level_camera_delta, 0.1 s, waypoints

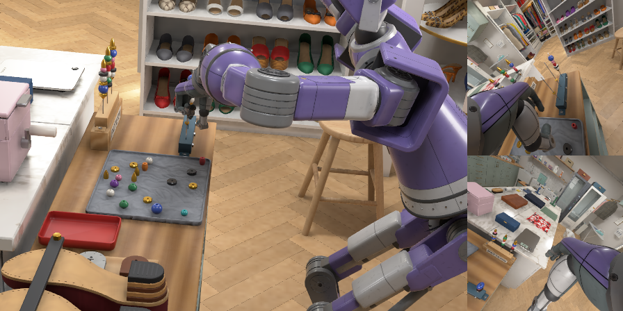R -40 459 1971, 0 100 0, -100 0 7, 96, tips 15 -12 123, 21 106 124, 4 106 125, -13 107 122. L -26 760 1621, -2 100 3, 52 4 -86, 16, tips 17 -25 107, 17 -69 108, 6 -43 74, -10 -40 66. Base. Camera 879, 4 46 89, 100 -9 0

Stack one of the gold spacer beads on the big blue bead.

R500500500 L504546442499502499499t500500500i500500500m500500500r500500500 B500500500
